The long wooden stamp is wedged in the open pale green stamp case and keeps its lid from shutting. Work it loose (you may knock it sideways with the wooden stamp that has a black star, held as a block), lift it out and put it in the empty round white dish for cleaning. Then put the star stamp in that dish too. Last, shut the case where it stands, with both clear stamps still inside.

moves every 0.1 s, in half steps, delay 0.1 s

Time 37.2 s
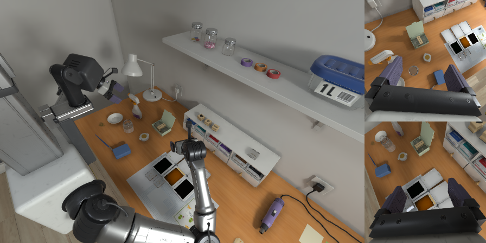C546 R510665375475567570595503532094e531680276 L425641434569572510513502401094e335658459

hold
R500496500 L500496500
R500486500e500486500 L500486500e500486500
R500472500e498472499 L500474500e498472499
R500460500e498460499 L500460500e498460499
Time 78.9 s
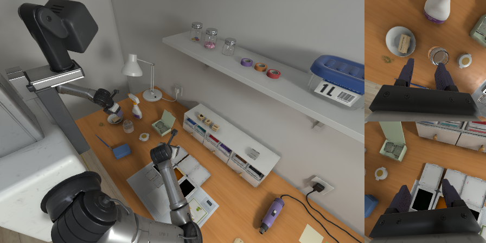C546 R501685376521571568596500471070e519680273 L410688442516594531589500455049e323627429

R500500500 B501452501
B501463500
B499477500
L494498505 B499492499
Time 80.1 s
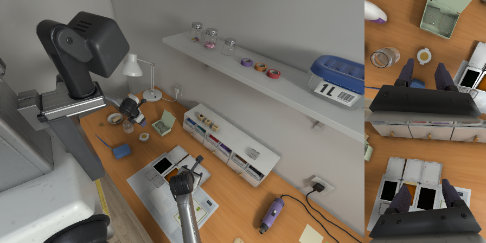C546 R528685340536571561586500449070e520680236 L455688426523594526576500435049e368627435

B500500425
B501500426
B500500429
B500500435
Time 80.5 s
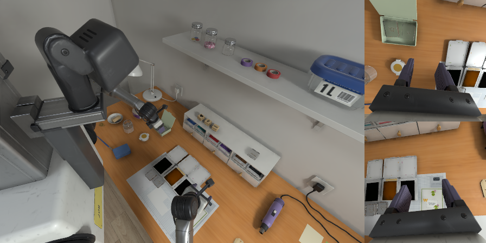C546 R536685316549571551572500431070e505680215 L484688415528594520559500419049e401627444

B500500444
B500500454
B500500464
B500500477
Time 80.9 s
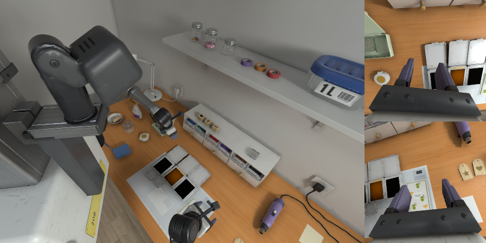C546 R537685299556571543561500421070e492680204 L501688405530594516547500412049e423627445

B500500490
hold
hold
hold
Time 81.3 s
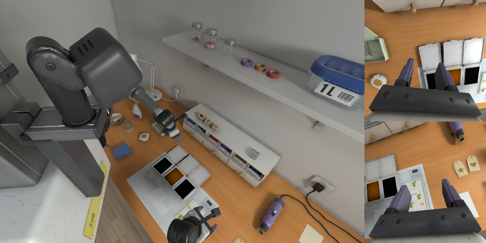C546 R537685297557571542560500420070e491680203 L503688404531594516545500411049e425627445

hold
L498498516499500502500
L495498539499502504500
L492496562497502508500
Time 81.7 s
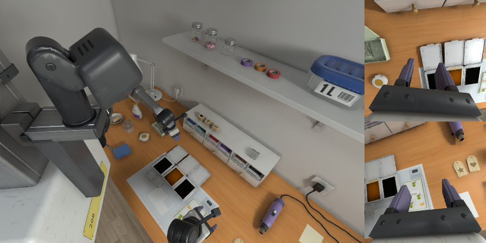C546 R537685297557571542560500420070e491680203 L502688408529594515545500411049e424623446

L490494578495502509500
L489494590495502509500
L487494599494504511500
L486494600494504511500
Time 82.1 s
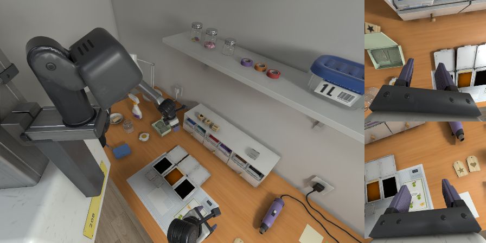C546 R537685297557571542560500420070e491680203 L500687427522597511543500410049e421606447

L486492600496502512500
L486494600496502512500
L488494601494504511500
L492498602496504512500
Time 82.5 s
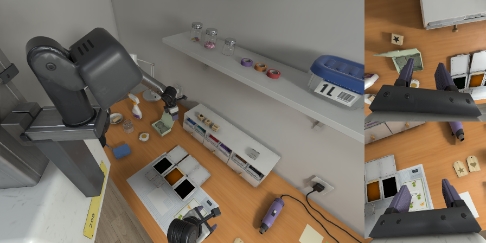C546 R537685297557571542560500420070e491680203 L497685449514599506541500409049e420599446

L500504598496502512500
L510514589496502512500
L519520577497504510500
L519520555497502508500
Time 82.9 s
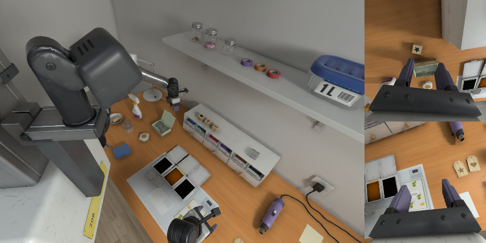C546 R537685297557571542560500420070e491680203 L499687469506600502539500408049e422613447

L514516534498502506500
L511510519
L505506509
hold
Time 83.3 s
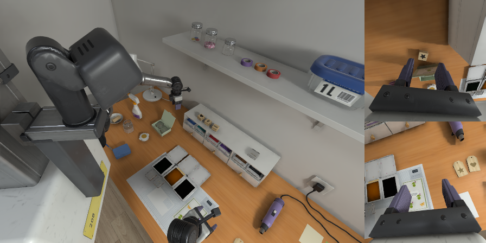C546 R537685297557571542560500420070e491680203 L501690474503600501538500407049e425622446

hold
hold
L500510500498500506500
L497520500495500514500
L494530498491500521500
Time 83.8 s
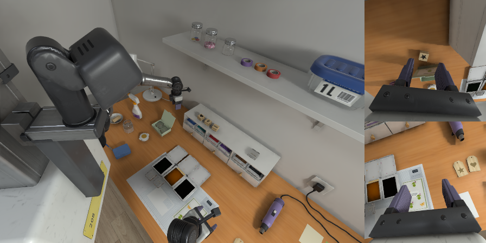C546 R537685297557571542560500420070e491680203 L501691474500600500538500407049e427626446

L492538497489500527500
L492546497488500531500
L491550495487500533500
L485556493487500533500
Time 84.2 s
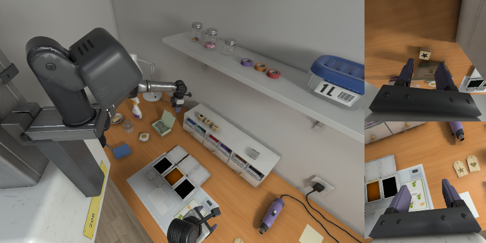C546 R537685297557571542560500420070e491680203 L499700473480598492538500407049e439638441

L482560494488500531500
L483552492489500527500
L488540493493500520500
L490532497496500512500
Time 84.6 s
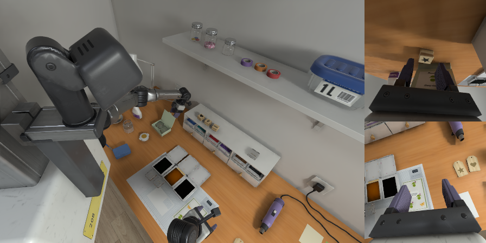C546 R537685297557571542560500420070e491680203 L496712472460590483538500408049e451646436

L491528498
L492528497
L494526498
L496516499
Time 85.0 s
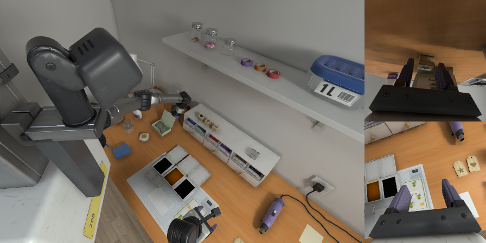C546 R537685297557571542560500420070e491680203 L494718471456588482538500408049e453649434

L500504500
hold
L500500500500500500460
L500500500500500500460
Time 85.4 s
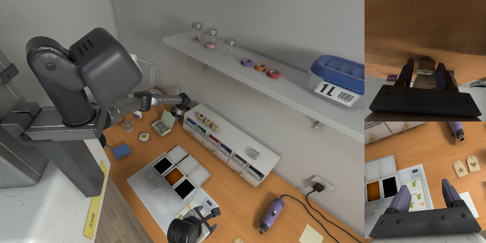C546 R537685297557571542560500420070e491680203 L494719471456588482538500408049e453649434

L500500500500500500460
hold
L500500500500500500460
hold
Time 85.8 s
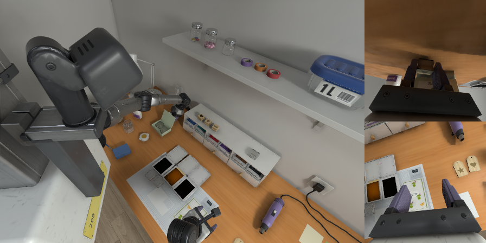C546 R537685297557571542560500420070e491680203 L494719471456588482538500408035e453649434

hold
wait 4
L504482501
L510462503501500498500
L517444508506500489500
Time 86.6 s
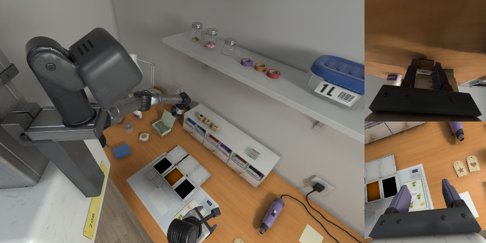C546 R537685297557571542560500420070e491680203 L495715471457588482538500407035e452648435

L520436510509500479500
L517430511512500471500
L517426508513500467500
L514424505512500464500
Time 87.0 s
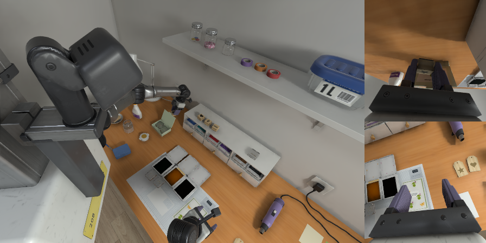C546 R537685297557571542560500420070e491680203 L499700473475596491538501407035e439638442

L509424505512500464500
L500430500514498465500
L490440493514496468500
L473456479509484479500
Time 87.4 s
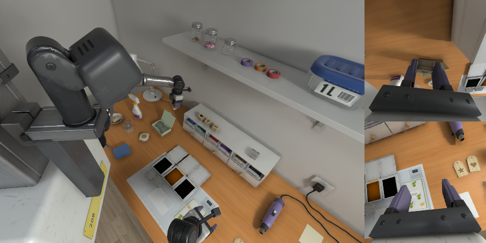C546 R537685297557571542560500420070e491680203 L499685473500600502539501408035e424618447

L459472468504470488500
L446484461503464492500
L438492460504462495500
L432494460504462495500
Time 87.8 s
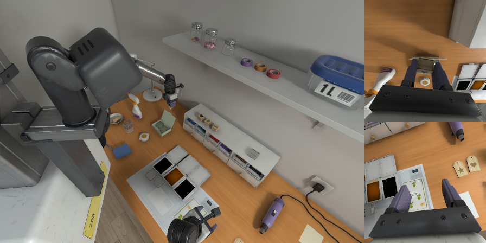C546 R537685297557571542560500420070e491680203 L488681465506600507560501420035e419591445

L431496459502462494500
L432498460502462494500
L434500462502464497500
L432502463498464499500
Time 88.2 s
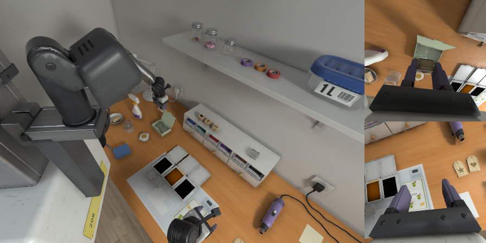C546 R537685297557571542560500420070e491680203 L473680456508599511580500440035e416574440

L431504465494464501500
L430504463493464502500
L430506463492464504500
L430508466492462504500
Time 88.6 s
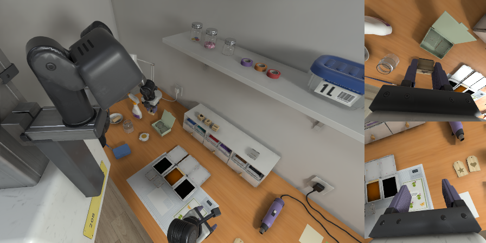C546 R537685297557571542560500420070e491680203 L458681449504600508594499465035e414566436

L430508469493462502500
L431508472493464502500
L431508478493464502500
L431508485493464502500
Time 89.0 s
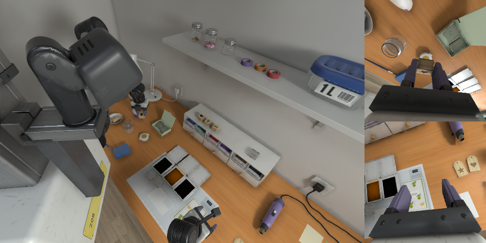C546 R537685297557571542560500420070e491680203 L443683443501600504600499492035e411562433

L430508489493464502500
L422508496494464501500
L416510504494464498500
L412510516494464498500
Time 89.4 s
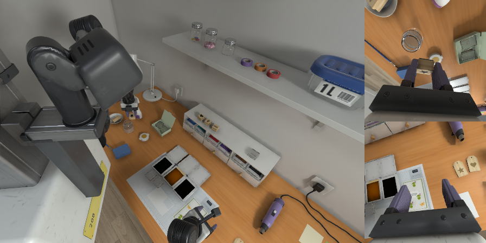C546 R537685297557571542560500420070e491680203 L426685442501600499598499520035e407560431

L411508527496464499500
L412508536497464498500
L413510541497464498500e398532472
L416516544494464498500
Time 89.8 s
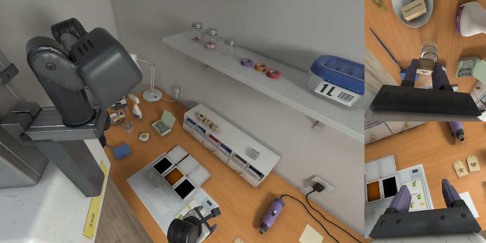C546 R537685297557571542560500420070e491680203 L407687449504600496589498546035e386565427

L422524546494462498500
L431534550497462498500
L439544554497464498500
L449550554497466498500
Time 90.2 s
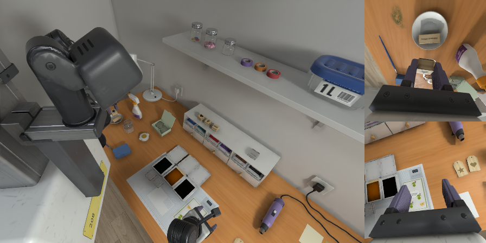C546 R537685297557571542560500420070e491680203 L391695460508600494572499569035e374578425

L459550549498470499500
L472540539497478500500
L482526527499484502500e495536506
L489514517500490500500e494522501
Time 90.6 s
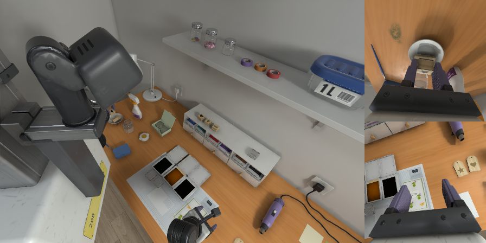C546 R537685297557571542560500420070e491680203 L385704468510599493558500581035e371590427

L494508508
L498502503
hold
hold
hold
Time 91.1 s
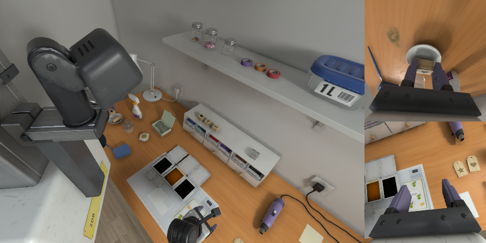C546 R537685297557571542560500420070e491680203 L384704469510599493557500582035e371591427

L500514500
L501528498
L501536498
L501536498
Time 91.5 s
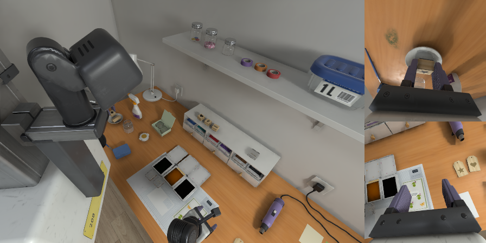C546 R537685297557571542560500420070e491680203 L384710469510599493557500582035e372595429

L500528500
L500518500
L500512500
L498510499500498500514
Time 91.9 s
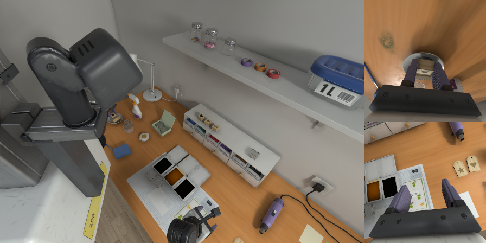C546 R537685297557571542560500420070e491680203 L384714469510599493557500582035e373599430

L501508498500498500512
L501504498500500500500
hold
hold
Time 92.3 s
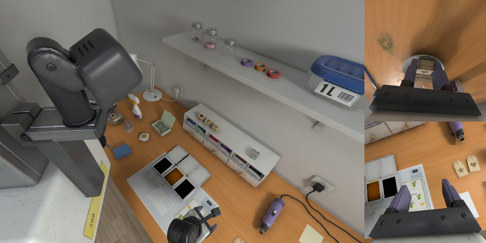C546 R537685297557571542560500420070e491680203 L384715469510599493557500582044e373600430

hold
hold
hold
L500480500
L500460500500502500500
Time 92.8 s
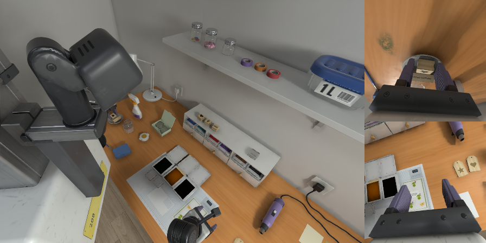C546 R537685297557571542560500420070e491680203 L384715469510599493557500582047e373598430

L500448497500510500500
L502442494502522501500e484452478
L503438490502530501500e484450475
L504438488503534500500
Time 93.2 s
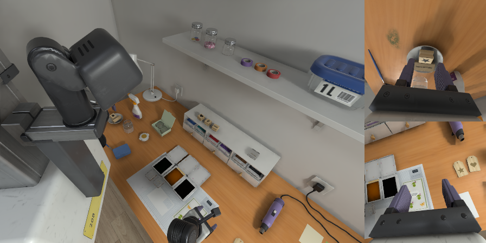C546 R537685297557571542560500420070e491680203 L384703468508599493566500576047e370588426

L509444485503536500500
L515452481502536501500
L522462474500536500500
L530468468501536498500
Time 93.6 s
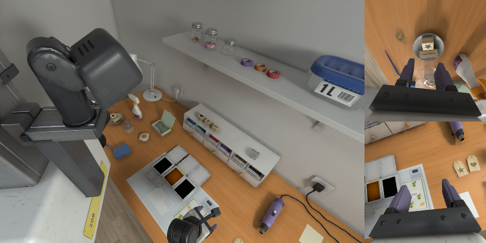C546 R537685297557571542560500420070e491680203 L387691464506600493583499555047e370578422

L539478462503536500500
L547486458502536501500e518468499
L553492455502536501500e522474504
L552494452502534501500
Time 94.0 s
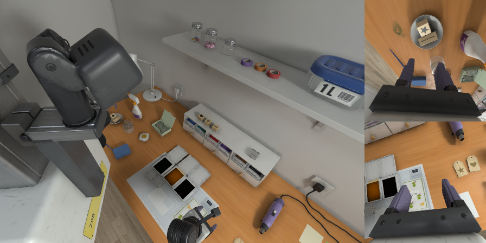C546 R537685297557571542560500420070e491680203 L396687456503600493595499530047e373571421

L554496453503534500500
L557498456503536500500
L557498458502536501500
L558498461500536500500e544488519
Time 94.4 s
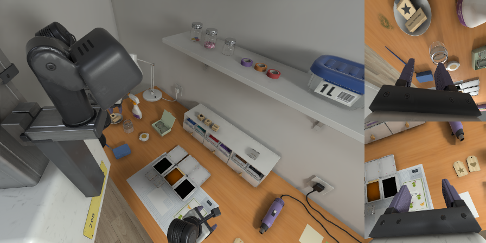C546 R537685297557571542560500420070e491680203 L409686444501600495600499500047e384565425

L558498467500536500500e538494516
L558500471503536500460e535498517
L561500476506534499460e529504518
L566500483507534498460
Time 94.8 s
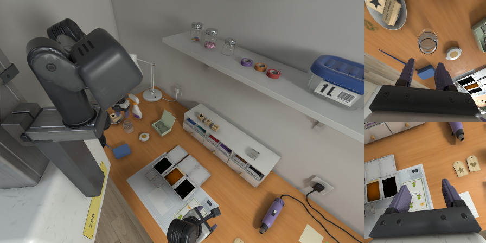C546 R537685297557571542560500420070e491680203 L420685439500600496597500476047e391564428

L573500491510532493500
L578500497515530491461
L580502504516530489500
L581502512516530489500
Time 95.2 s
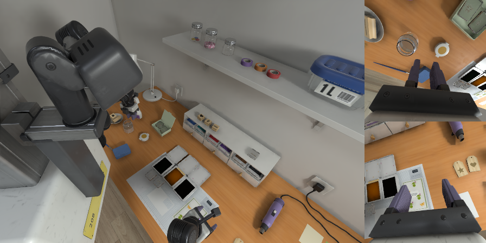C546 R537685297557571542560500420070e491680203 L436686437504600505588499453016e394570432

L585502520516532489500
L589502523516532489500
L586502526517528488500
L582504528518524486500
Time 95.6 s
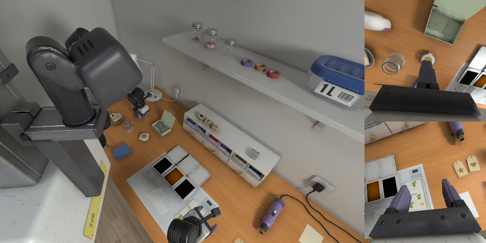C546 R537685297557571542560500420070e491680203 L455686441515598514575499434000e398578438

L574504532522514481500
L567504534523504477500
L558504532524500476500
L552502530523500477500
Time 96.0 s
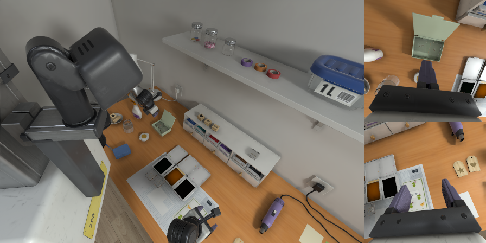C546 R537685297557571542560500420070e491680203 L471687448530591528569500427000e400588441

L537502524515500484500
L523502516509500489500
L513500510506500492500
L506500505
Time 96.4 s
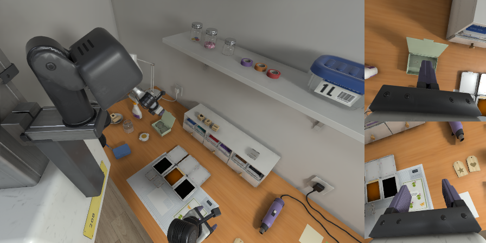C546 R537685297557571542560500420070e491680203 L479687452540584537568500427000e401593442

L503500502
hold
hold
hold
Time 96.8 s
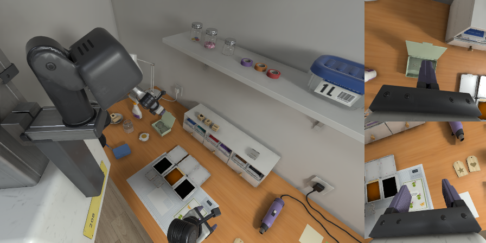C546 R537685297557571542560500420070e491680203 L479687453541583538568500427000e401593442

L513500513
L529500528503500500500
L547500544
L558502552
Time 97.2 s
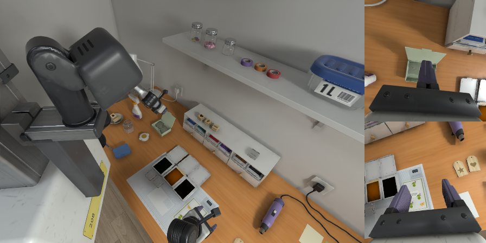C546 R537685297557571542560500420070e491680203 L485687458541583539568500427000e404596444

L555510553
L547518544
L532530530
L521538519
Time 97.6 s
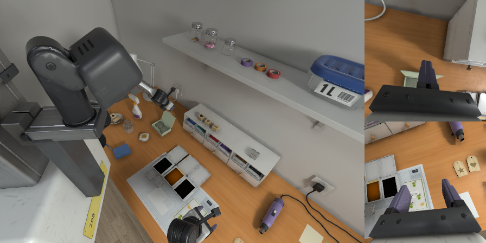C546 R537685297557571542560500420070e491680203 L495691468541583538568500427000e412603446

L510542510
L505536506
L497518498
L490500490
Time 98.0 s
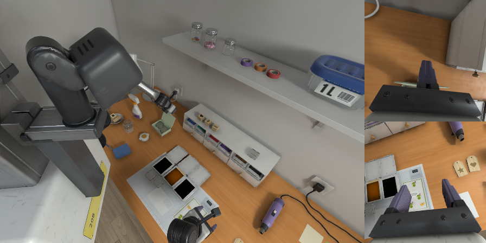C546 R537685297557571542560500420070e491680203 L497698469541583538568500427000e416608447

L484490488
L482486484
L479486481
L476486476
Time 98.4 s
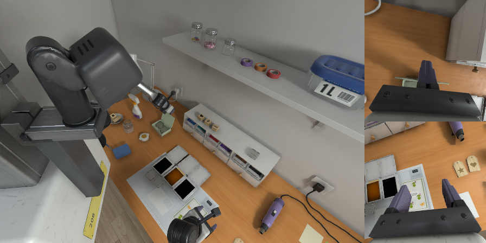C546 R537685297557571542560500420070e491680203 L493696466541583539568500427000e412604446

L472490474499500502500
L469494471498500503500
L466498466496500505500
L464504465494500505500
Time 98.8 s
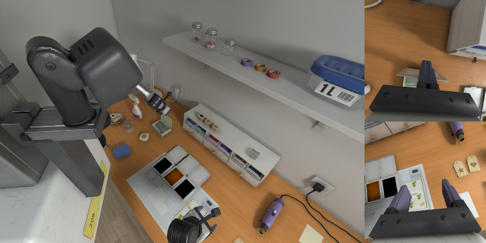C546 R537685297557571542560500420070e491680203 L486694459539584538568501427000e408600445

L462514464494500505500
L461520465495500506500
L464526468495500506500
L469532471494500505500
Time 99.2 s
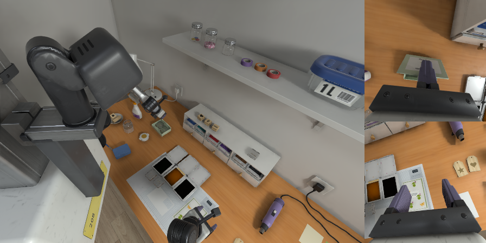C546 R537685297557571542560500420070e491680203 L478698452535587534568501427000e407598445

L476538476495500504500
L480540480496500505500
L485540483495500506500
L487538487
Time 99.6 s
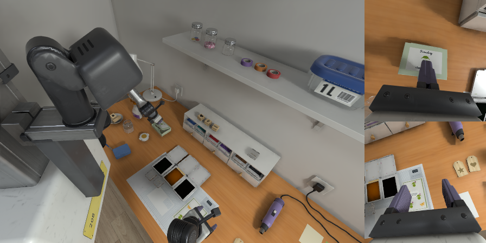C546 R537685297557571542560500420070e491680203 L473707447532590531568501427000e409601445

L490534493496500505500
L494530495
L497524498496500502500
L498518499
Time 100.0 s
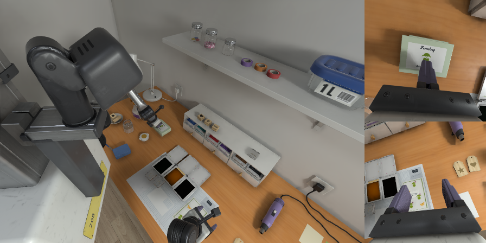C546 R537685297557571542560500420070e491680203 L472713446530591529568500427000e412605446

L500512500
L500506500
L500506500
hold
hold
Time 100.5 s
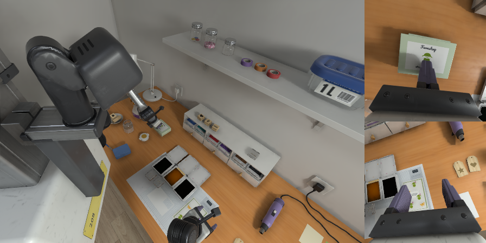C546 R537685297557571542560500420070e491680203 L472714446530591528568500427000e412606446

L500492497
L496474495499500502500
L490452493498500503500
L482436494498500503540
L471428488496500505540
